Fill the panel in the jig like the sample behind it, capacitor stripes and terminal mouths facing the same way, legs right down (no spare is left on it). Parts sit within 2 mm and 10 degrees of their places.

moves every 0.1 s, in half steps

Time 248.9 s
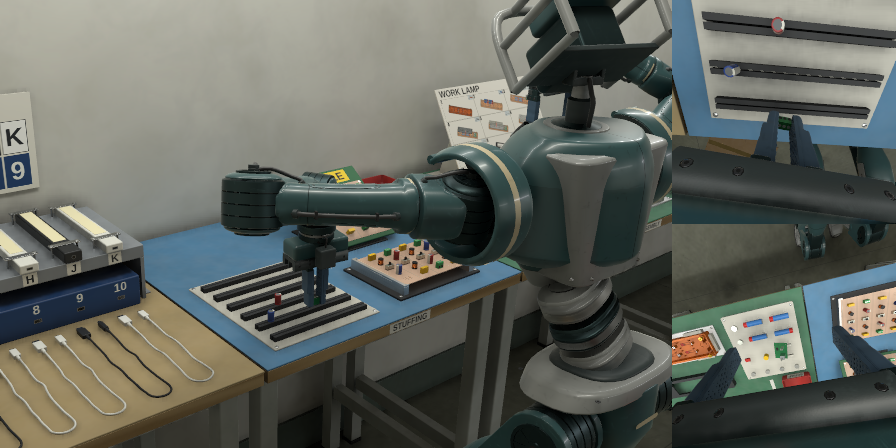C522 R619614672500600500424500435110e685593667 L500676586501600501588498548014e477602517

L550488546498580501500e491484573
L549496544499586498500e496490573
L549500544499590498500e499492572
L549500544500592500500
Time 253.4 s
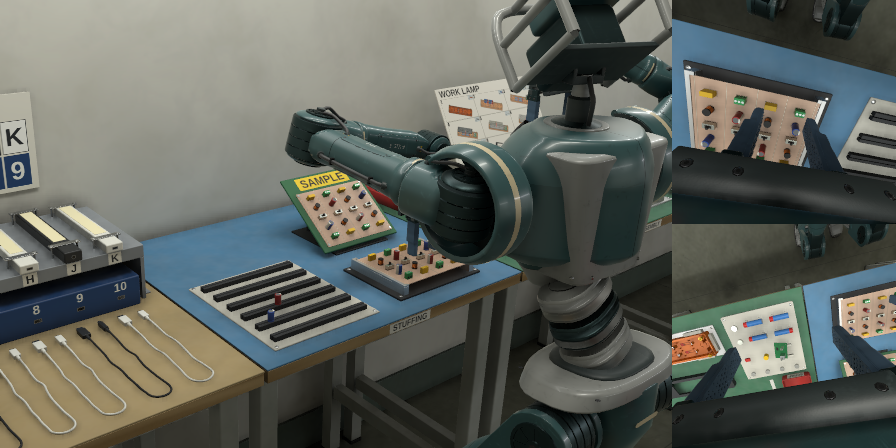C522 R619614672500600500424500435110e685592667 L553668632501600500424501435052e497597585

L553462524500500500540
L550464521500500500540
L537474517500500500539
L525484512
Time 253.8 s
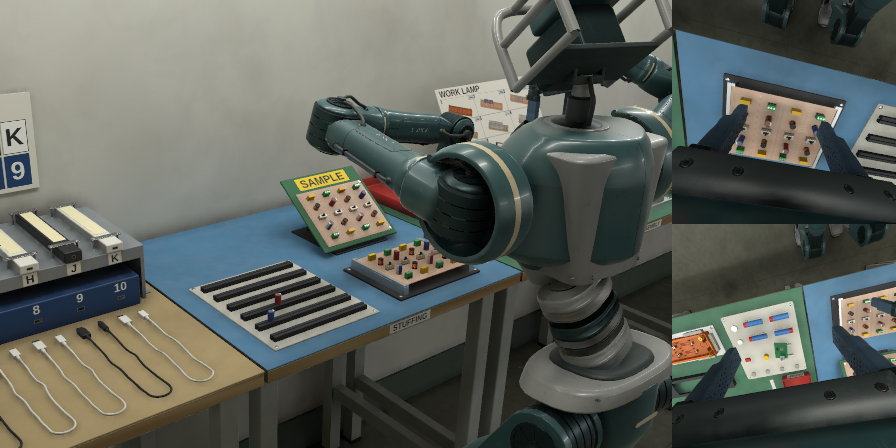C522 R619614672500600500424500435110e685592667 L563661637501600500424500435088e505594592

L511490507
hold
L500500500
hold
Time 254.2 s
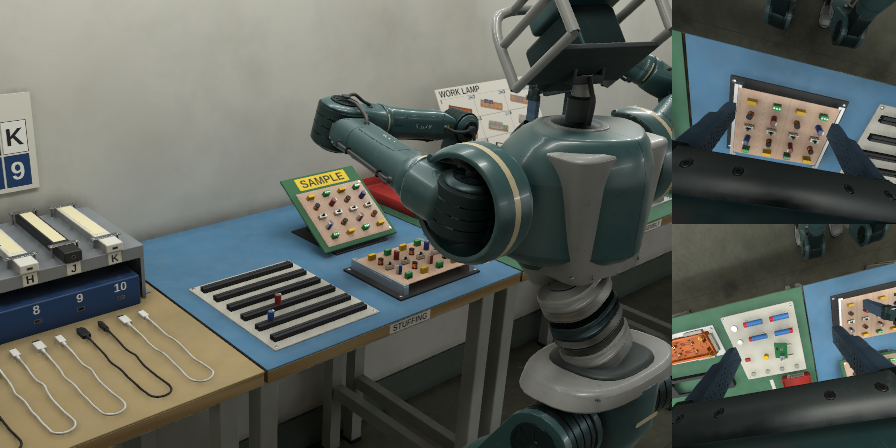C522 R619614672500600500424500435110e685592667 L565659638501600500424501435109e506594592

hold
hold
hold
hold
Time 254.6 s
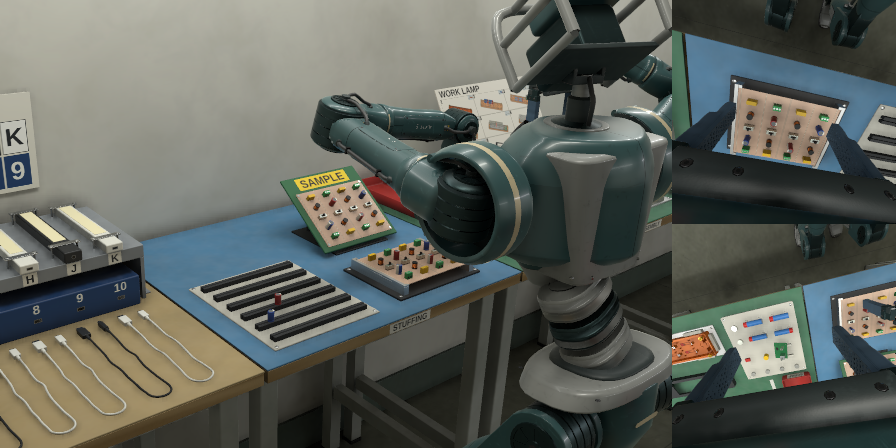C522 R619614672500600500424500435110e685592667 L565659638501600500424501435109e506594592

hold
hold
hold
hold
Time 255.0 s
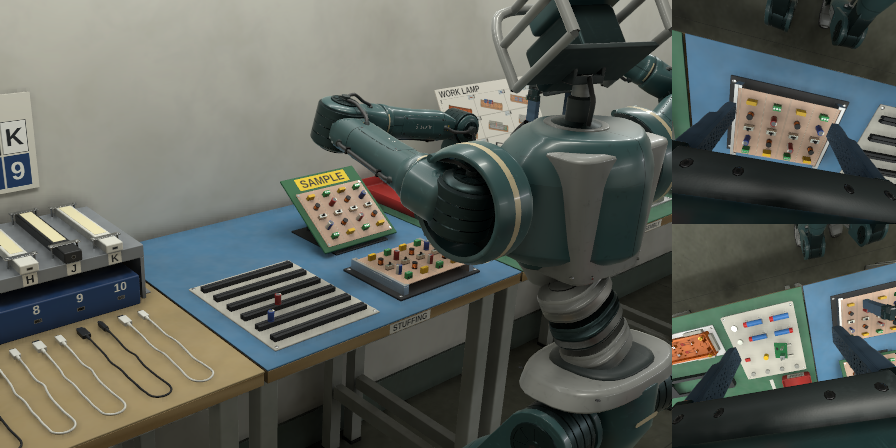C522 R619614672500600500424500435110e685592667 L565659638501600500424501435109e506594592

done
